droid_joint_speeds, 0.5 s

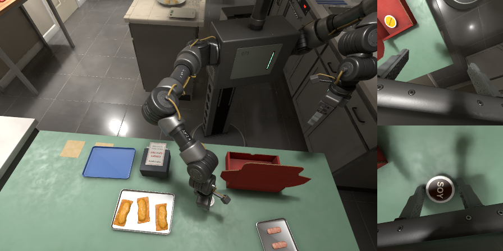R joints 101 37 -126 80 -50 17 -104, 617 -328 18, 10 18 -98, 87 -49 0, 60. L joints 146 14 -127 112 -50 43 -139, 453 129 298, 0 0 -100, -57 82 0, 110. Torso joints 728. Base. Camera 807 -470 866, -57 14 -81, 21 98 2

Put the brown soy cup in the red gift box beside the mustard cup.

[0.00, 0.00, 0.00, -0.01, 0.00, 0.01, 0.00, 0.52, 0.00, 0.00, 0.00, 0.00, 0.00, 0.00, 0.00, 0.00, 0.000, 0.000, 0.000, 0.000]
